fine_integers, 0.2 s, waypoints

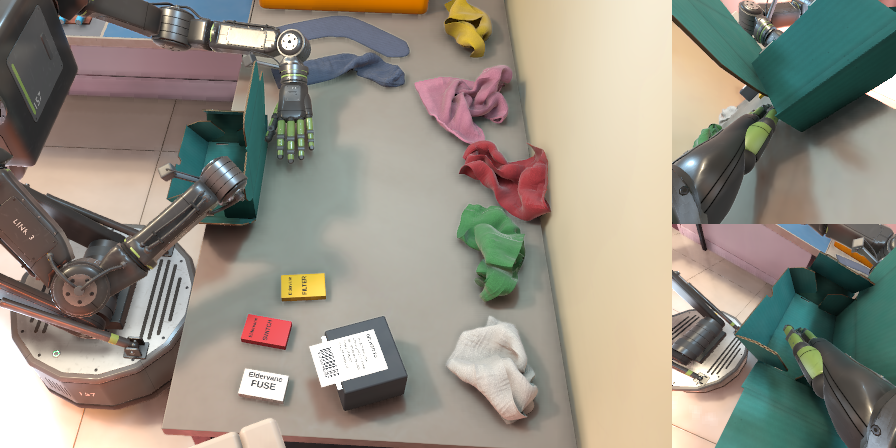R 401 -115 773, -22 -19 -96, -1 98 -19, 30, tips 55 104 74, 27 143 96, 4 154 101, -19 145 96, -39 123 85. L 527 131 746, 2 -32 -95, -7 94 -32, 29, tips 54 -105 74, 27 -144 97, 4 -153 102, -18 -145 98, -40 -121 88. Base. Camera 698 -933 1853, -3 61 -79, 100 6 0
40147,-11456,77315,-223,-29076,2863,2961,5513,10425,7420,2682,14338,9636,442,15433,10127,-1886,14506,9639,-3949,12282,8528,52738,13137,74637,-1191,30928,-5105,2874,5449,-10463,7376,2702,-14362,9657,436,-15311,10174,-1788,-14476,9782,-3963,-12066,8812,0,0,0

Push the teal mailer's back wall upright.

39832,-11935,75813,-486,-28586,2921,1451,5504,10431,7416,2689,14340,9632,-457,14330,11167,-2017,14306,9898,-3981,12232,8571,52762,13157,74572,-1135,30901,-5093,3065,5940,-10267,7375,2706,-14360,9661,440,-15320,10250,-1777,-14420,9839,-4019,-12285,8496,-4,-8,-5
